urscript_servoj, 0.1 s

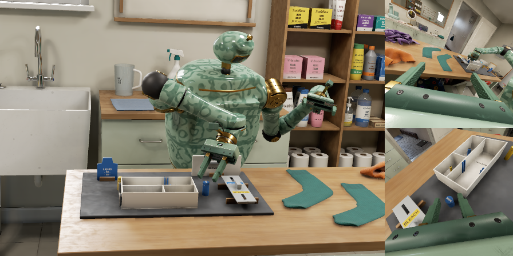R joints 132 33 -125 109 -156 118 89, 600 -294 70, 43 -64 -64, -83 -56 1, 41. L joints -21 20 88 142 -72 91 -55, 283 366 180, 79 -61 -7, -59 -78 19, 110. Torso joints 178. Base. Camera 2038 -1064 652, -87 43 -26, 43 90 5
servoj([2.3011, 0.5750, -2.1758, 1.8983, -2.7162, 2.0619, 1.5576]) # right
rq_move(159) # right
servoj([-0.3673, 0.3561, 1.5283, 2.4751, -1.2580, 1.5933, -0.9588]) # left
rq_move(0) # left
set_torso([0.178])
set_base([0.000, 0.000, 0.0000])

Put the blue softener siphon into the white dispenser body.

servoj([2.2657, 0.5908, -2.1845, 1.8820, -2.7409, 2.0295, 1.5724]) # right
servoj([-0.3674, 0.3556, 1.5275, 2.4746, -1.2583, 1.5938, -0.9601]) # left
set_base([0.000, 0.000, 0.0002])
